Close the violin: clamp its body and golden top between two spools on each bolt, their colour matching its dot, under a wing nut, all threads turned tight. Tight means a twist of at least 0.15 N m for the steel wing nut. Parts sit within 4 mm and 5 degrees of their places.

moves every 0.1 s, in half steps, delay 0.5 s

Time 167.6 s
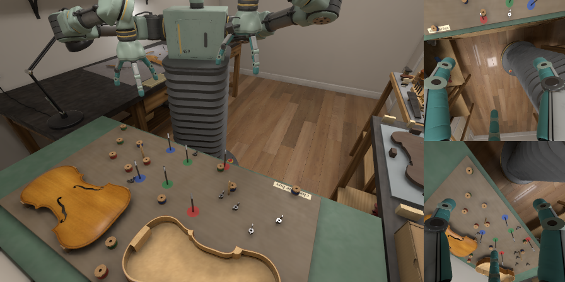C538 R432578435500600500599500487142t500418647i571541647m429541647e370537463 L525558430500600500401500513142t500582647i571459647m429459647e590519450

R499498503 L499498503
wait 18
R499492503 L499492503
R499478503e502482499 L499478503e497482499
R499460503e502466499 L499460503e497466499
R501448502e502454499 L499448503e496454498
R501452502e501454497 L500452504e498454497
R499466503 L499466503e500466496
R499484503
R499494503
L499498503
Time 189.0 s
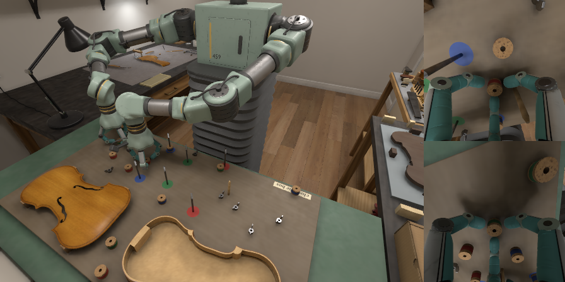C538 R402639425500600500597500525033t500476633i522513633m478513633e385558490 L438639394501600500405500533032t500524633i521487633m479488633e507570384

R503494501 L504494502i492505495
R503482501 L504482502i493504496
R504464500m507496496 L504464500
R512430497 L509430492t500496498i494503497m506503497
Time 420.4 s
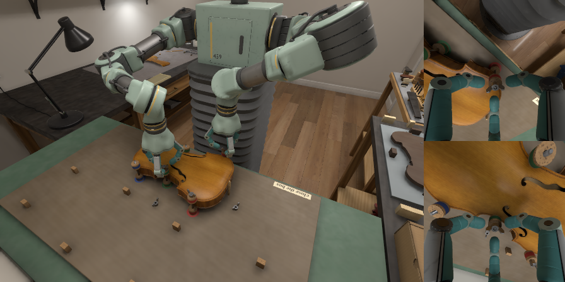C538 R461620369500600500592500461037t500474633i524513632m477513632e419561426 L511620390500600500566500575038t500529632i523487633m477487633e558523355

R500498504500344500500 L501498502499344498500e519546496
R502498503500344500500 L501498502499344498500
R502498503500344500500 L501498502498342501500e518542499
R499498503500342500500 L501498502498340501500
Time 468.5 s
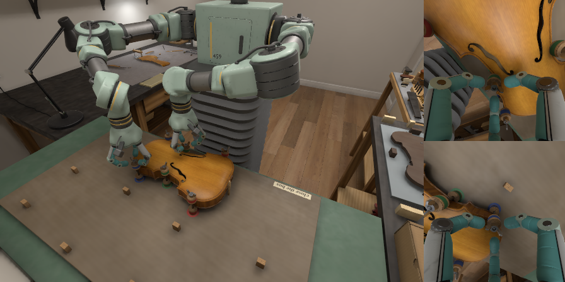C538 R436620375500600500404500529037t500474633i523513633m477514632e405541436 L476620396500600500461500408037t500527632i523487632m477487632e533540360

R503498501500422500500 L503500501
R503500501500470500500t500504500i495497500 L501500502500470500500t500496500m504502500
R501500502500498500500t500503500i495498500m504498500 L501500502498498501500t500497500i496502500m504502500
R502500503500508500500t500503500i495498500m504498500 L501500502500508500500t500497500i496502500m500501500
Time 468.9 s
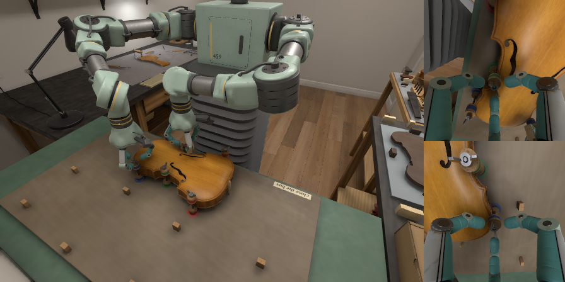C538 R436620375500600500416500446037t500474633i523513633m477514632e406537435 L476620396500600501545500411037t500527632i523487632m477487632e535548360

Rt500503500i495498500m504498500 Lt500497500i496502500m499500500
Rt500504500i495497500m499500500 L504498502t500497500i496502500
Rt500504500i496497500 Lt500496500i496502500
Rt500504500i496497500 Lt500496500i496502500
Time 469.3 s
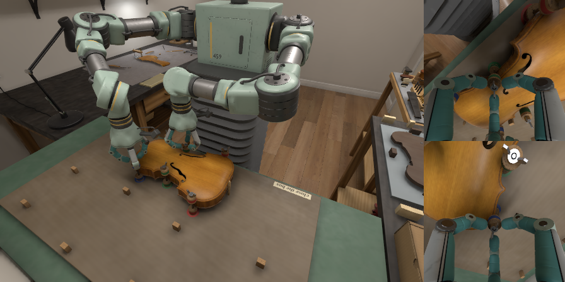C538 R436620375500600500446500416028t500478633i519510633m481511632e407535434 L476621396500600501579500438028t500522632i519489632m481489633e536554360

Rt500504500i498498500 Lt500496500i496502500
Rt500504500i500500499 Lt500496500i496503500
R501498502500506500500t500504500 L501498502498506501500t500496500i496503500
R501498502500544500500t500502500 L501498502498544501500t500496500i500500499
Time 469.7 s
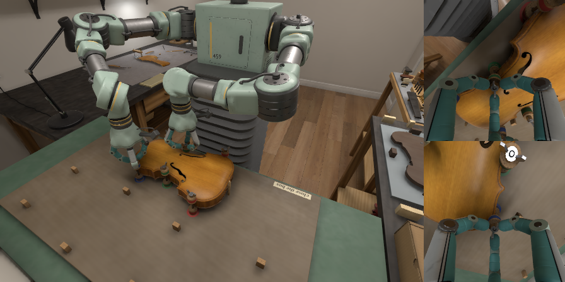C538 R436621375500600500443500418020t500482633i513508633m482511633e407535434 L476621396500600501576500436023t500519633i515491633m480489633e536554360

R501498502500592500500t500504497i492495495m507495496 L501498502498592501500t500499498i497502497m504502498
R501496502500630500500t500508493i485491490m514492491 L501498502500630500500t500494494i489506491m512506493
R501496502500650500500 L501498502500650500500t500489490i482511485m518510487
R501496502500658500500t500509494i486492490m514491490 L500496500500658500500t500486490i482512484m517510488
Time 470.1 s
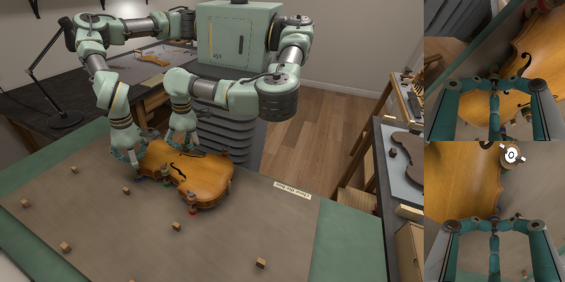C538 R436621375500600500443500418017t500487633i512507633m481511633e407535434 L476621396500600501576500435017t500514633i511493633m480489633e536554360

R504496502500660500500t500510492i484492488m515490488e497528502 L497494499500660500500i483513484m509507494
R504496502500662500500t500512491i483491486m517489487 L498494501500662500500t500486490i483514484m509508494e484446505
R502496503500662500500t500513490i482489485m517488486 L498494501500662500500i483514483
R503496505502662499500m509490493 L499496503501662502500i483515483
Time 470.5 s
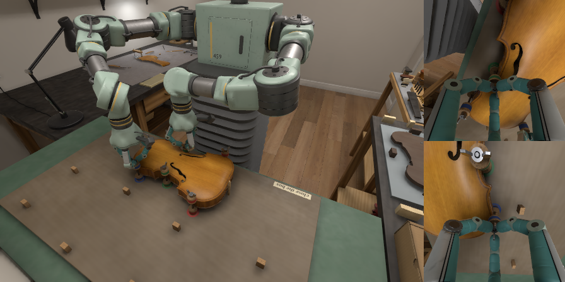C538 R436621375500600500412500452014t500488632i511506632m482511632e406536435 L477621396500600500539500408011t500513631i509493631m486491630e535550360

R503496505502662499500t500513489i484487485 L498496504501662502500
R505496504502662499500t500514489e501538502 L498496504501662502500
R505496504500662500500 L498496504498662501500t500485489i484516482m508508494
R505496504500662500500 L500496504498662501500
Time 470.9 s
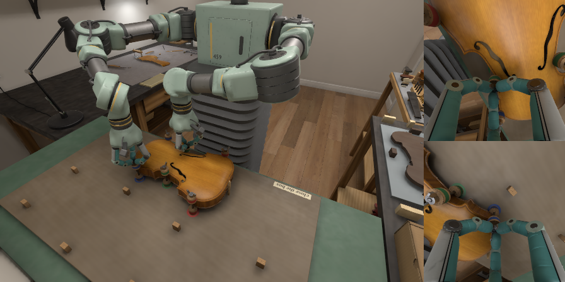C538 R436621375500600499406500535008t500488632i508507632m489509629e405540436 L477621396501600500456500410008t500512632i508493632m489492629e533542360

R505496501500662500500 L500496504498662501500
R505496501500662500500t500514488i485486484m508490493 L500496504500662500500
R505496501500662500500 L500496504500662500500
R504496500500662500500 L503496505500662500500t500485488i484517481m507508495
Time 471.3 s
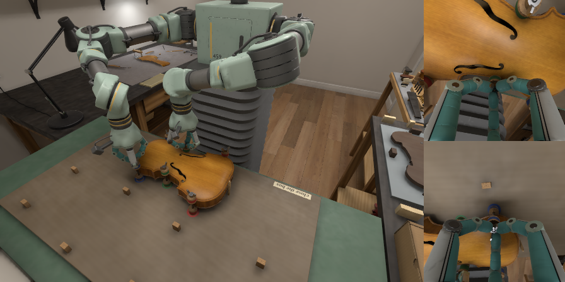C538 R435621375500600500467500594008t500488632i508507632m489509629e405544437 L476621395500600500403500476008t500512632i508493632m489492629e531535361

R504496500500662500500 L503496505500662500500
R503496498500662500500t500515487i485485483m507490493 L505496504500662500500
R503496498500662500500 L504496502500662500500
R502496499500662500500m506490494 L504496502500662500500i484517480m506507496
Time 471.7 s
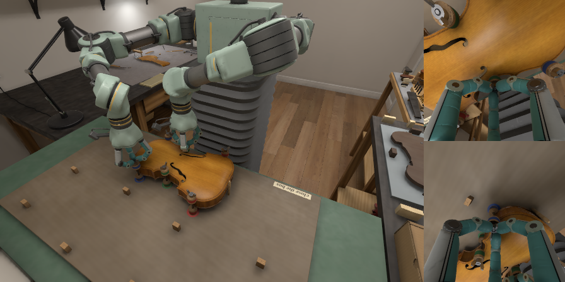C538 R436621376500600500551500586008t500488632i508507632m489509629e404550438 L476621395500600500419500559008t500512632i508493632m489492629e529529363

R502496499500662500500 L504496502500662500500
R502496499500662500500 L505496501500662500500
R499496498500656500500t500513489i487489487m505494496 L504496500498656501500t500487490i485514484m504505498
R500496500500614500500t500505496i495495495m502497498 L504496500498614501500t500495497i494506495m502502499
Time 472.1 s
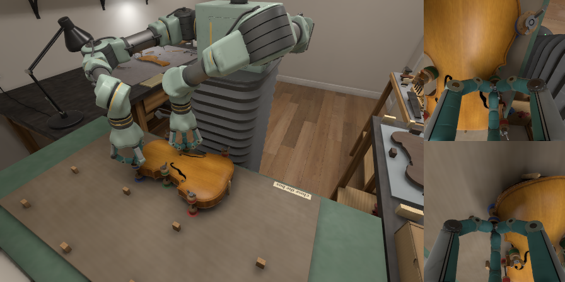C538 R436621376500600500599500516008t500488632i508506632m490509629e405555439 L476621396500600500494500600008t500512632i508493633m489492629e527524365

R498494501500564500500t500499500i501500500m499500500 L504494500500564500500t500501500i501500500m499500500
R498494501498520501500t500498500i502501500m498501500 L503494498500520500500t500502500i502499500m498499500
R498494501498498501500t500496500i503502500m497501500 L503494498500498500500t500504500i503498500m497498500
R500494500498488501500t500495500i503502500m496501500 L503496498500488500500t500504499i503498499m496498500
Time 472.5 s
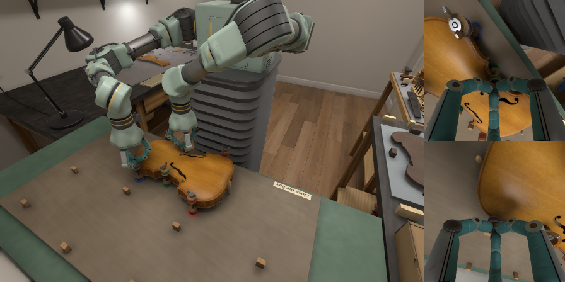C538 R436621376500600500576500435008t500488632i508507632m490509629e406561439 L476621396500600500572500569008t500512632i508494633m489492629e525520367

R501494502500482500500t500488500i512506499m487505501 L503496501500480500500t500512500i513494499m489494502
R501496502500446500500t500489500i512506500m483506502 L504496502500446500500i513494499m490495502
R501496502500404500500i510504500m486505502 L502496503500402500500i510496500m493497502
R503496501500368500500m496501502 L504498502500368500500
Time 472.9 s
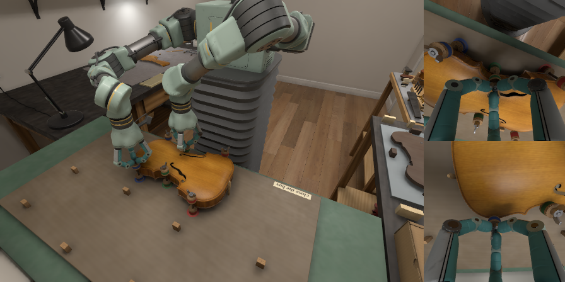C538 R436621376500600500547500412011t500487632i510508633m489511630e407564439 L476621396500600500593500538012t500514633i510492633m488492630e524518368

R503496501500350500500m503498501 L503498501501350502500
R503498501500342500500 L503498501500344500500m500500501
R504498502500340500500m503498500 L503498501500340500500e512524488
R504496502498340501500 L503498501500340500500
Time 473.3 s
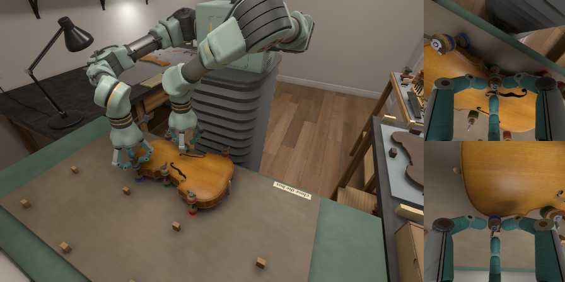C538 R436620376500600500561500421035t500475632i520513632m476515631e406563439 L476620396500600500585500553034t500525633i520487632m478487631e524519367

R504496502498340501500 L503498501498338501500
R504496502498340501500 L502498503498340501500
R503496501501340502500 L504498502500340500500
R503496501501340502500 L501498502500340500500
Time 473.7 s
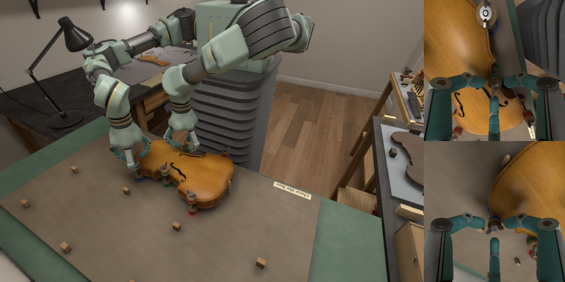C538 R436620375500600500599500488038t500473632i523513632m476514632e405557439 L476620396500600500522500597037t500527633i522486632m477486632e526522366

R501498502501340502500 L503498501500338500500
R501498502500340500500 L503496501500338500500
R501498502500340500500 L504498502500340500500
R501496502500340500500e505480492 L504498502500340500500
